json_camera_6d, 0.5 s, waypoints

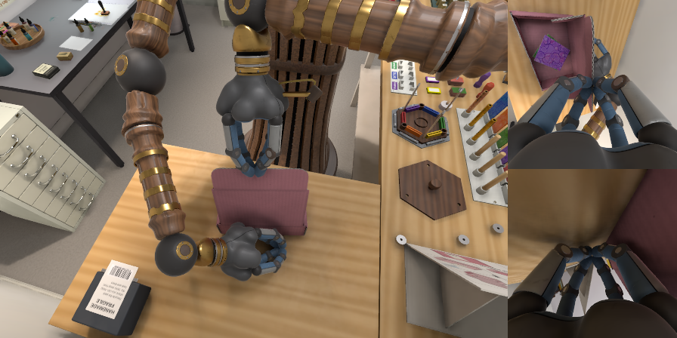R 65 211 688, 77 15 62, 45 -81 -38, 4, tips 0 -12 178, 12 -1 177, 0 11 178, -12 0 178. L 1 -6 530, 2 89 46, 67 33 -67, 7, tips 0 13 179, 13 -1 179, 1 -13 179, -13 1 179. Base. Camera 728, -5 -53 -85
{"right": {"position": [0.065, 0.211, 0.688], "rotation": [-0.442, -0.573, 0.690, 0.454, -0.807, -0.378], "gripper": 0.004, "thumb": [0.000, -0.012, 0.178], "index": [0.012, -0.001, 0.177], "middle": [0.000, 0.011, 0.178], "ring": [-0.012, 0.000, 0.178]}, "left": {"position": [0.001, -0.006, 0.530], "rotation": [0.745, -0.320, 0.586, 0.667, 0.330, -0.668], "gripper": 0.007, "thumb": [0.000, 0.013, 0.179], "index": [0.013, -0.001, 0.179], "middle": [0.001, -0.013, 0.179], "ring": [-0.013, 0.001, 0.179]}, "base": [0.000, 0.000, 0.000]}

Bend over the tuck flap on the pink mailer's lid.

{"right": {"position": [0.065, 0.212, 0.688], "rotation": [-0.441, -0.574, 0.690, 0.452, -0.806, -0.381], "gripper": 0.000, "thumb": [0.000, -0.010, 0.177], "index": [0.011, 0.000, 0.176], "middle": [0.000, 0.008, 0.177], "ring": [-0.009, 0.000, 0.176]}, "left": {"position": [0.005, -0.002, 0.590], "rotation": [0.749, -0.245, 0.616, 0.663, 0.252, -0.705], "gripper": 0.000, "thumb": [0.000, 0.010, 0.177], "index": [0.011, 0.000, 0.179], "middle": [0.000, -0.012, 0.179], "ring": [-0.011, 0.000, 0.179]}, "base": [0.000, 0.000, 0.000]}
